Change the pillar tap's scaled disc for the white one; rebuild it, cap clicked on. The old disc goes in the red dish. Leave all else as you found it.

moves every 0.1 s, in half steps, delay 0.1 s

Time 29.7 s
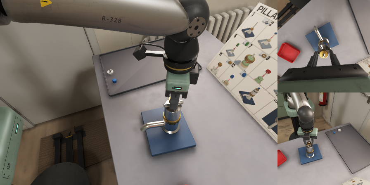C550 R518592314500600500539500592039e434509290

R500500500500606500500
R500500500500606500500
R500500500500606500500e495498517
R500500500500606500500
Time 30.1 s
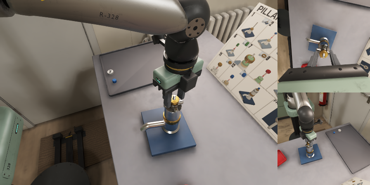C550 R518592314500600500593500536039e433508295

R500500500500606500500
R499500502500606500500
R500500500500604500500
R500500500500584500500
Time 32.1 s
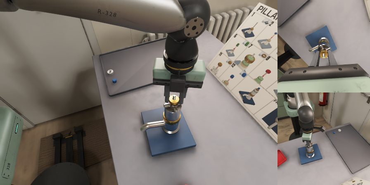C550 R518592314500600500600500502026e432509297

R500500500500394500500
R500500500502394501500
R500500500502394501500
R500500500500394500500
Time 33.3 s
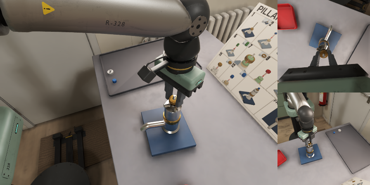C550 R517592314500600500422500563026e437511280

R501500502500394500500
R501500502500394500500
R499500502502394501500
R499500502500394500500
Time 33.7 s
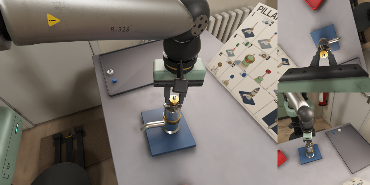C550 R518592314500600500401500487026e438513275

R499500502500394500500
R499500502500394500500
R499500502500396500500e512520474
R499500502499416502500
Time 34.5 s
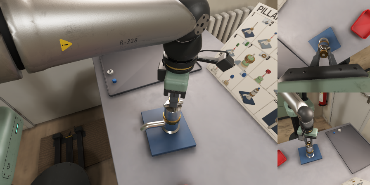C550 R518592314500600500475500403026e441518269

R500500500500500500512
hold
hold
hold
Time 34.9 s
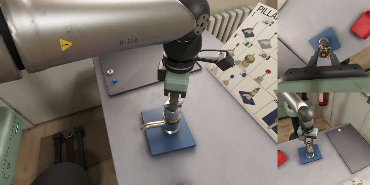C550 R518592314500600500475500403038e441518269

R500500500500504500500
R500500500500522500500
R500500500500546500500
R500500500500574500500
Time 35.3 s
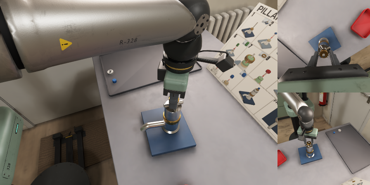C550 R518592314500600500464500407038e440517270

R500500500500596500500
R499500502500604500500
R500500500500606500500
R500500500500606500500
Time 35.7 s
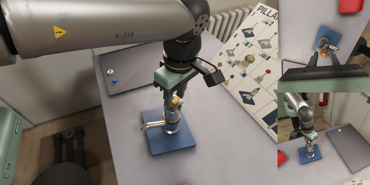C550 R518592314500600500411500454038e439514275

R500500500500606500500
R500500500500606500500
R500500500500606500500e496492515
R500498500500606500500
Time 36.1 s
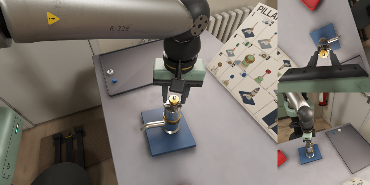C550 R518592314500600500406500533038e437511279

R501500498500606500500
R500500500500606500500
R500500500500606500500
R500500500500606500500
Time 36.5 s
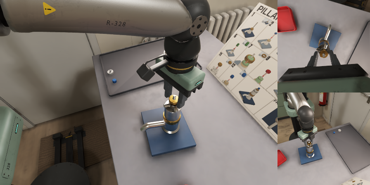C550 R518592314500600500459500591038e435510284

R500500500500606500500
R500500500500606500500
R500500500500606500500
R500500500500606500500
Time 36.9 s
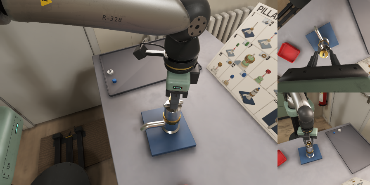C550 R518592314500600500538500592038e434509290

R500500500500608500500
R500500500500606500500
R500500500500606500500e495500517
R500500500500606500500
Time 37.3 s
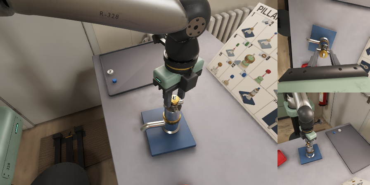C550 R518592314500600500594500535038e433508295

R500500500500606500500
R499500502500606500500
R498500499500602500500
R500500500500584500500
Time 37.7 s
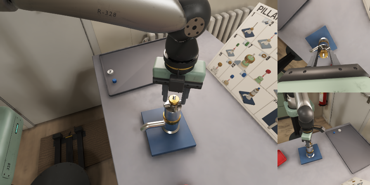C550 R518592314500600500590500457038e432509300

R500500500500560500500
R500502500500532500500
hold
hold
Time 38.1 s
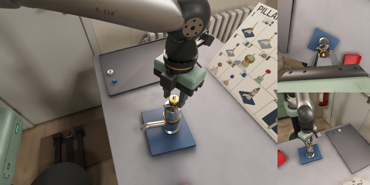C550 R518592314500600500567500426038e431509302

R500500500500498500461
hold
hold
hold
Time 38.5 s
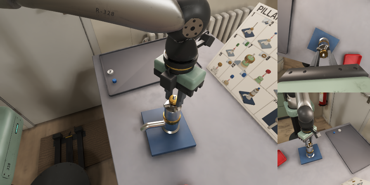C550 R518592314500600500568500426026e431509302

R500500500500496500500
R500500500500478500500
R500500500500454500500
R500500500500426500500
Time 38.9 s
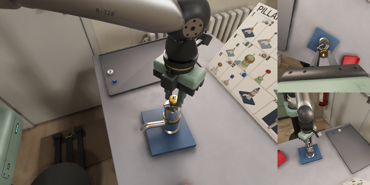C550 R518592314500600500580500440026e431509301

R500500500500404500500
R500500500500396500500
R500500500500394500500e505498470
R500500500500394500500
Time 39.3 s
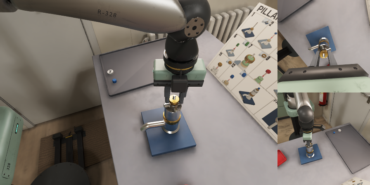C550 R518592314500600500599500512026e433508296

R500500500500394500500
R500500500500394500500
R500500500500394500500
R500500500500392500500
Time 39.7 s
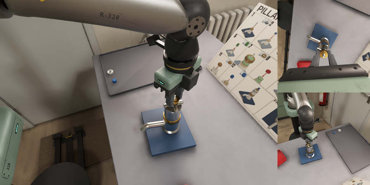C550 R517592314500600500560500580026e434509291

R500500500500394500500
R500500500500394500500
R500500500502394501500
R500500500502394501500e509508469
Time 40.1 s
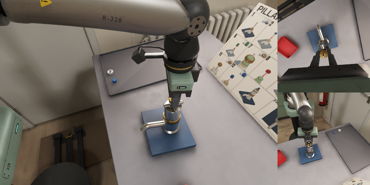C550 R517592314500600500483500598026e435509286

R500500500500394500500
R500500500500394500500
R500500500500394500500
R500500500500394500500
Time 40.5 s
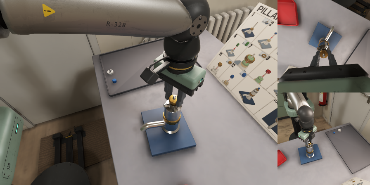C550 R517592314500600500417500555026e436511280

R500500500500392500500
R499500502500394500500
R499500502500394500500
R499500502500394500500e512516472
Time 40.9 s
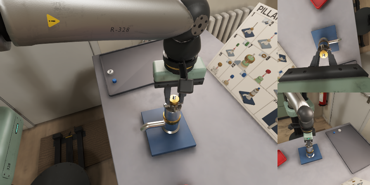C550 R518592314500600500403500477026e438513276

R500500500500394500500
R500500500500394500500
R499500502500396500500
R499500502500416500500
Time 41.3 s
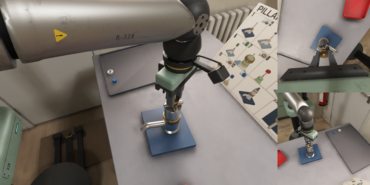C550 R518592314500600500449500414026e440516270

R499500502500440500500
R500500500499468502500
hold
R500500500500498500500
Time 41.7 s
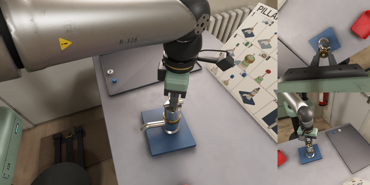C550 R518592314500600500475500403026e441517269

hold
hold
R500500500500502500512
hold
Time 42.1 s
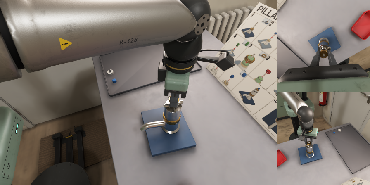C550 R518592314500600500475500403038e441517269

R500500500500500500500
hold
R500500500500504500500
R500500500500522500500
R500500500500546500500
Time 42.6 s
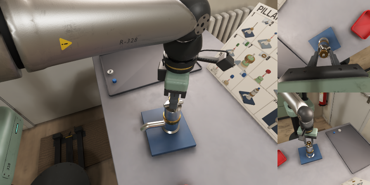C550 R518592314500600500472500404038e441517269

R500500500500572500500
R500500500500594500500
R499500502500602500500
R500500500500604500500e493490517
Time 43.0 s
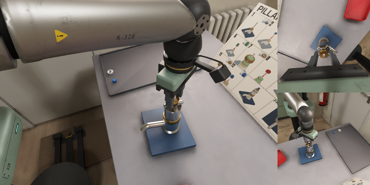C550 R518592314500600500423500437038e439514273

R500500500500604500500
R501500498500604500500
R499498502500604500500
R500500500500606500500
